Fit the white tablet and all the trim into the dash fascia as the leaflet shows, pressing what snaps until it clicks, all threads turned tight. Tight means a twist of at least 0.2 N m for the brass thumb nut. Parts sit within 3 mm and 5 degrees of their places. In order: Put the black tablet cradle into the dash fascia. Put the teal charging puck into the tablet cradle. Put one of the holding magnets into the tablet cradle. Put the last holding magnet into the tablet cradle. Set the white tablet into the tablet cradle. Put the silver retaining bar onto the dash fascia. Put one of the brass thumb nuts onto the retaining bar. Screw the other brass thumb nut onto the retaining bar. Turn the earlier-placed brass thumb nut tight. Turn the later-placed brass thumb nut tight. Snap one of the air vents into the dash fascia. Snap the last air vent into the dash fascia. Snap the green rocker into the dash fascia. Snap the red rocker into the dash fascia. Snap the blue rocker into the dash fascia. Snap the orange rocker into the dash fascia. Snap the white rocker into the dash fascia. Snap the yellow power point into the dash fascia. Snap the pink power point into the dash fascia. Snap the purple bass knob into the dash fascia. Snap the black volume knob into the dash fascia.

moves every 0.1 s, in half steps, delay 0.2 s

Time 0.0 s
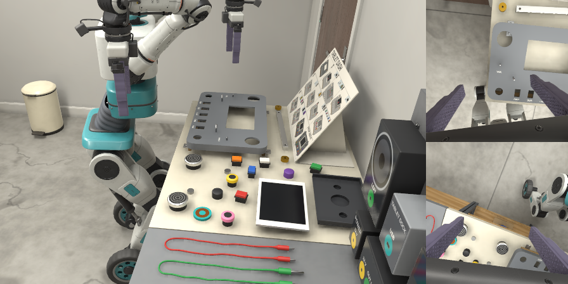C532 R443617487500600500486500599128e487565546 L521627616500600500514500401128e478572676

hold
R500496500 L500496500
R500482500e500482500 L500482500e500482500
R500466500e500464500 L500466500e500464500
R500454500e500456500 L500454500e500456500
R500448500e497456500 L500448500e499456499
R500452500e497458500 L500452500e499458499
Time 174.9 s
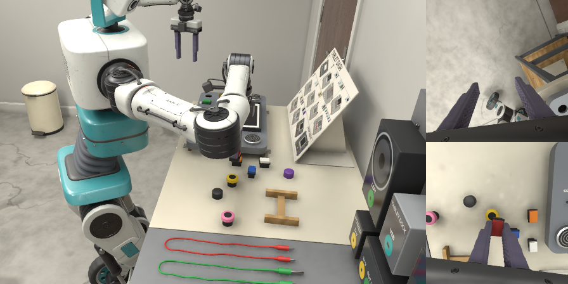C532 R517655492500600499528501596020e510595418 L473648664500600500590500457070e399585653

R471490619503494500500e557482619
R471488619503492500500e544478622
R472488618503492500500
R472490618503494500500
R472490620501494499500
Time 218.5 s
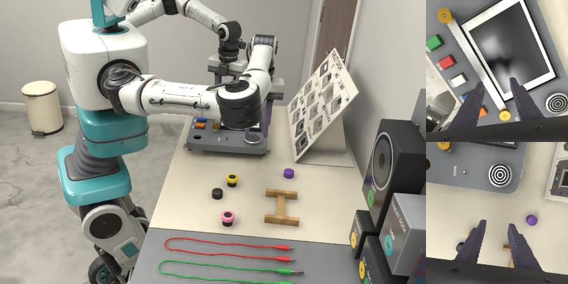C532 R535648500500600500599500490043e516588428 L515656559499600500590501456050e465576613

hold
L500502500
hold
hold
B500500498
B500500491
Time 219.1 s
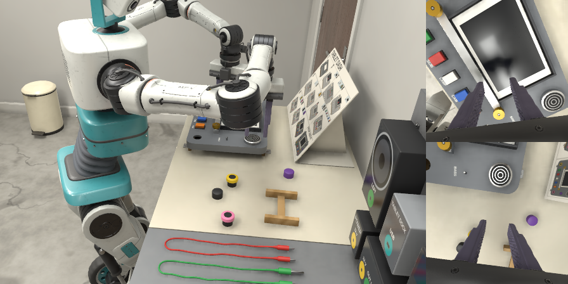C532 R535648500500600500599500490043e516588428 L516657557500600500590500456050e466577612

B500500479
R500500497 B500500467
L500500497 B500500456
B500500446
R499500499 B500500438
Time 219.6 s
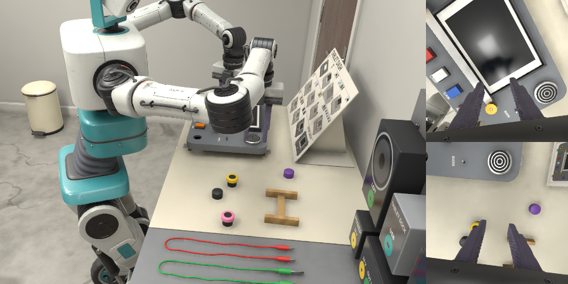C532 R532648486500600500598500478043e507588419 L520657545500600500584500446050e475577606

L501500499 B500500432
B500500428
B500500425
B500500426
B500500428
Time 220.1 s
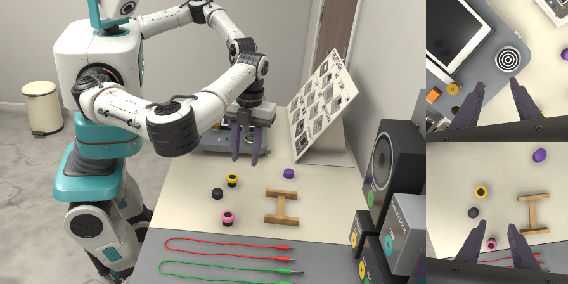C532 R521648458500600500589500455043e477588397 L524657518500600500568500427050e496577586

R500500500 B500500433
B500500439
B500500447
B500500456
R501500501 B500500467
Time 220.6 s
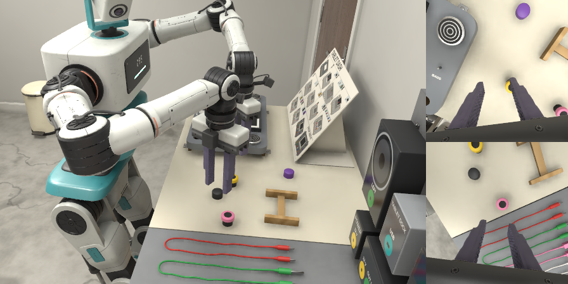C532 R503648433500600500575500434043e446588385 L521657490500600500548500412050e511577564

B500500479
L500500503
R501500501
hold
L500500500
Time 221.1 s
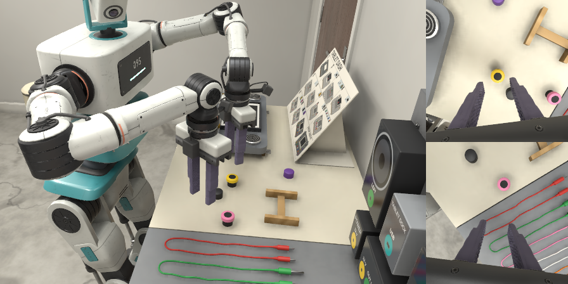C532 R497648427500600500571500429043e437588383 L519657483500600500542500409050e514577557

hold
hold
hold
L499518496500502500500
L496536493
L497544494
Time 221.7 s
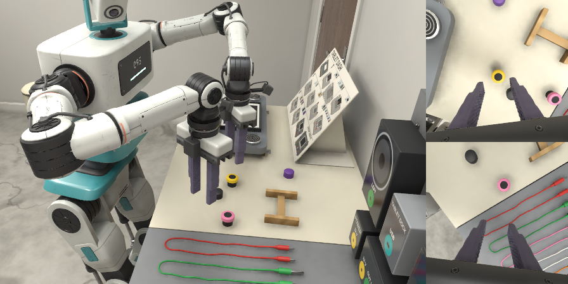C532 R497648427500600500571500429043e437588383 L518659483500600500542500409050e514577557

L499548499
L500550500
L499550499
L500540500
L500528500
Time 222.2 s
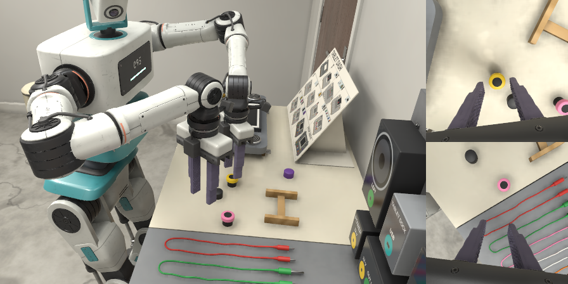C532 R498648427500600500571500429043e437588383 L518672482500600500541500409050e515584554

L500514500
hold
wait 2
L500500500500500500460
L500500500500500500460
L500500500500500500460
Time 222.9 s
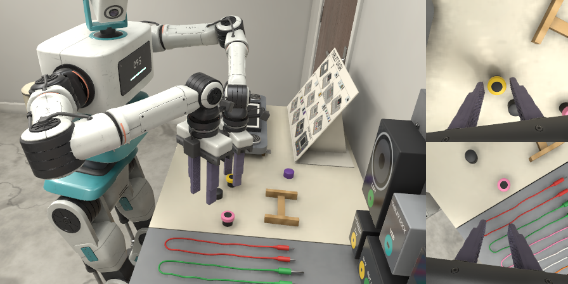C532 R497648427500600500571500429043e437588383 L518676482500600500541500409050e516586554

hold
L500500500500500500460
L500500500500500500490
L500488500500500500490
L501470501500500500490
L502450514
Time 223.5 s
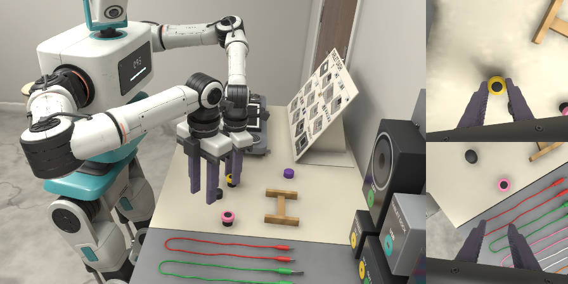C532 R498648427500600500571500429043e437588383 L518676482500600500541500409034e516586554

L503430536
L504434564e497452568
L507454594e497464595
L508472615501502501500e495482613
L504480623e486490618
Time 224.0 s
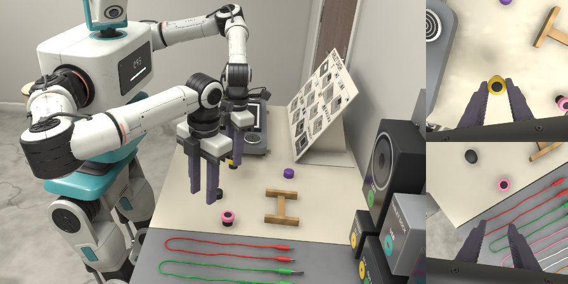C532 R497648427500600500571500429043e437588383 L519661493501600499541499409034e515576570

L500484625e476494619
L494488624e466500617
L487490625e457506616
L482490625e445512615
L477490624e434520615
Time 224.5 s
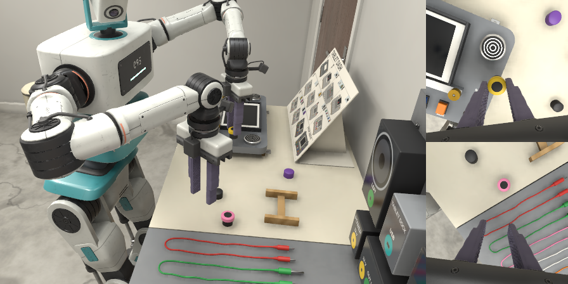C532 R497648427500600500571500429043e437588383 L519655527500600499541499409034e507575604

L473492622e424530607
L470492625e412540602
L469492623
L468494622
L469494623
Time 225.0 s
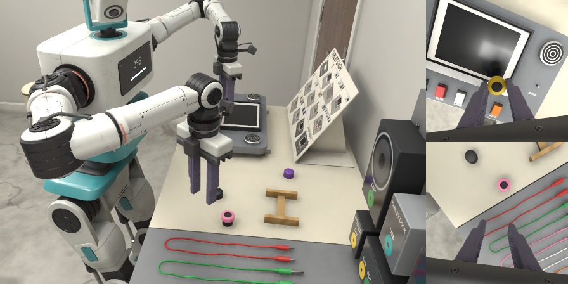C532 R498648427500600500571500429043e437588383 L511652564500600499540499409034e484586635

L469492623
L466492623504502502500
L468496622
L471500619
L474514602e408530503
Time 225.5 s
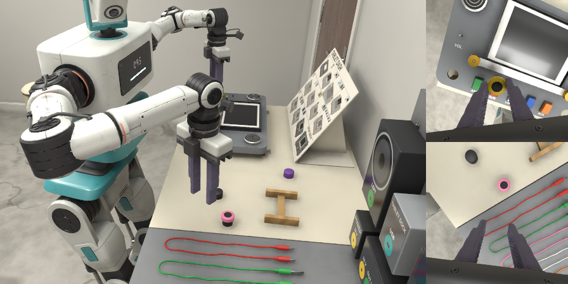C532 R497648427500600500571500429043e437588383 L504650594500600499540499408034e452608648

L480532573e426500500
L488538543e450488499
L496530520e473488500
L501518507e487492501
hold
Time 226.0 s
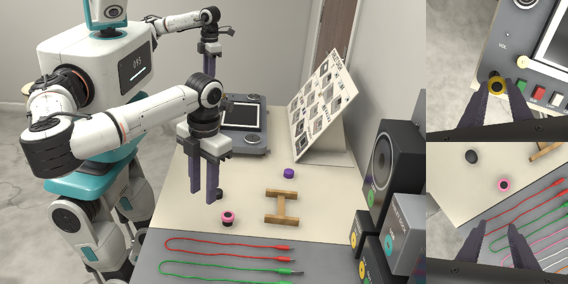C532 R497648427500600500571500429043e437588383 L498657614500600500540500408034e435610648

L500502500
hold
hold
L500510500
L499522501e490488501
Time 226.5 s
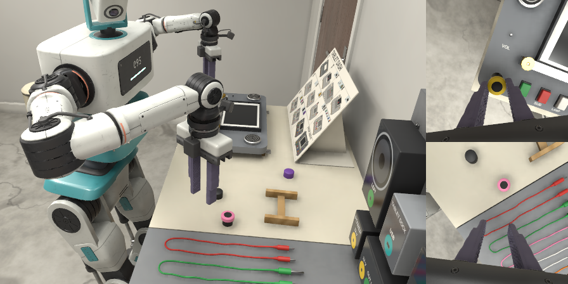C532 R498648427500600500571500429043e437588383 L498659614500600500540500408034e434610648

L499524501e486484502
L500520500
L501514499
L500510500
L500506500
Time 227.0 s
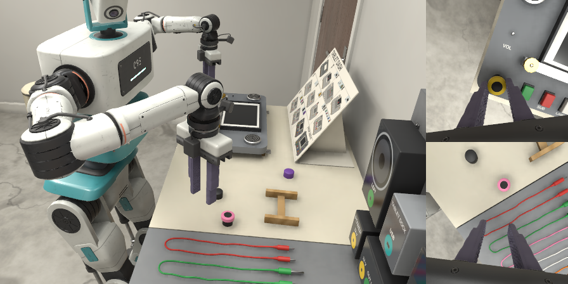C532 R497648427500600500571500429043e437588383 L498664614500600500540500408034e432607648

L500502500
hold
hold
L500510500
L500522500
L500526500
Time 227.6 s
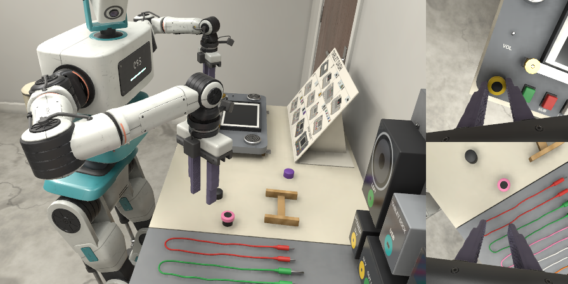C532 R498648427500600500571500429043e437588383 L498665614500600500540500408034e432607648

L500522500
L499526501
L499532501499500501500
L497532500
hold
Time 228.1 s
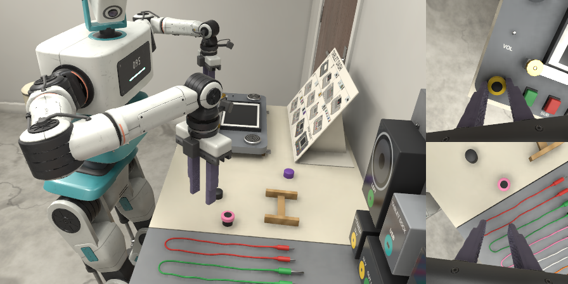C532 R497648427500600500571500429043e437588383 L498668615501600501540500408034e431607648

L499522499
L499514499
L499504499
L499496499
L499494499
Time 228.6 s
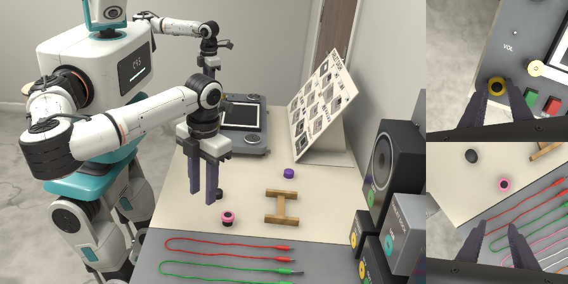C532 R497648427500600500571500429043e437588383 L498669615501600500540500408034e431607648

hold
hold
hold
L500500500500500500500
hold
hold
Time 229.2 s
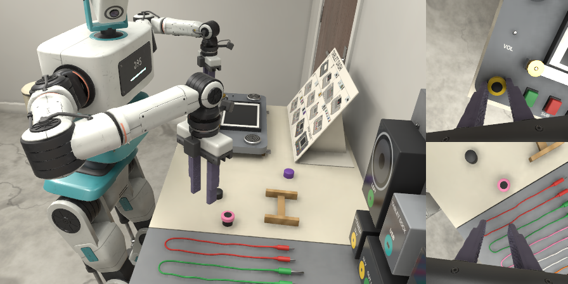C532 R498648427500600500571500429043e437588383 L498669615500600500540500408034e431606648

hold
R500500500500500500507 L499500499500500500514
hold
hold
hold
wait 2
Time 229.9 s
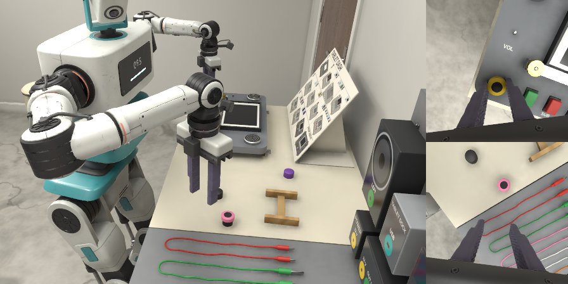C532 R498648427500600500571500429050e437588383 L498669614500600500540500408048e431606648

L501498501
R507502507 L501484501
R516504515 L504466499
R533520527 L522450491
R548542538 L542438483499500501500
R556560544500502500500 L568444473
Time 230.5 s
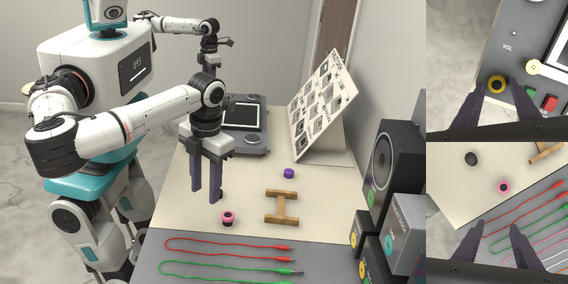C532 R500648429500600500571500429050e442588385 L499663614500600500540500408048e435606649

R553566543 L588458466
R540560532 L599468461
R525548518 L601470459
R512532510 L598472459
R504520504 L595474462
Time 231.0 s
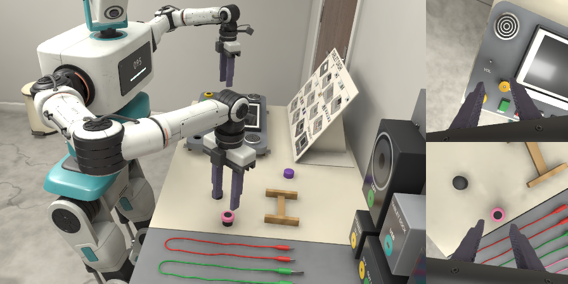C532 R513664440499600500570500429050e456594393 L521650605499600500540500408048e464599646

R500510500 L579486468e571480465
L558498477e546484474
R500500500 L535506487
L516512496
L506510500
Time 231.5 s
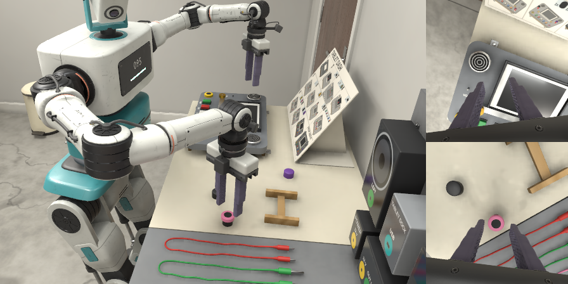C532 R514668440500600500570500429050e456595393 L542646596499600500540500408048e482594637

hold
hold
R499518499
R497534500
R497536500e499506499
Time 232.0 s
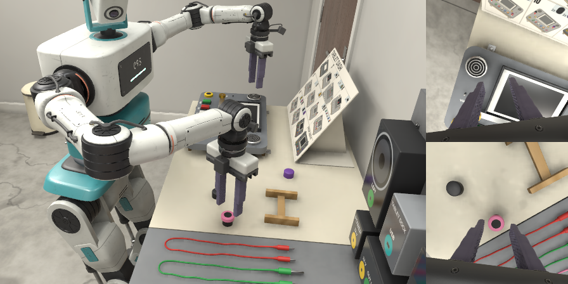C532 R514668440500600500570500429050e456596393 L543648596499600500540500408048e482595637

R499528499e499504499
R500514500
hold
hold
R500500500500502500460
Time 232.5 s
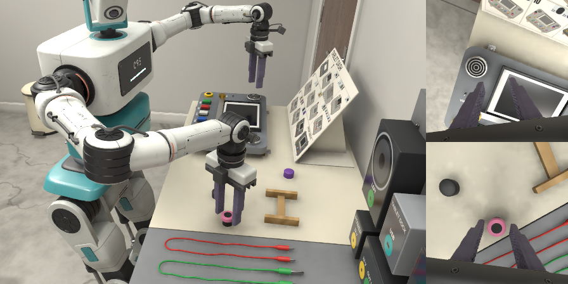C532 R513676440500600500570500429050e456597393 L543648596500600500540500408048e482594637

R500500500500502500460
R500500500500500500460
hold
R500500500500500500463
hold
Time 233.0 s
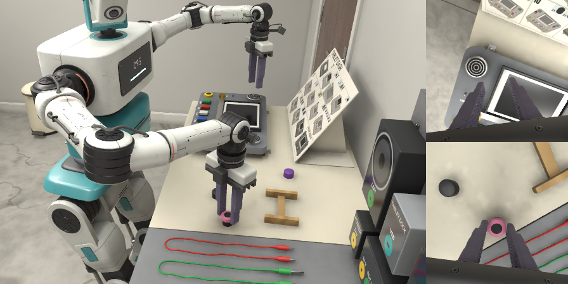C532 R513676440500600500570500428034e456598393 L543648596500600500540500408048e482594637

R500496503
R498484510
R495470527
R485466560
R475470594501500501500
R471474613
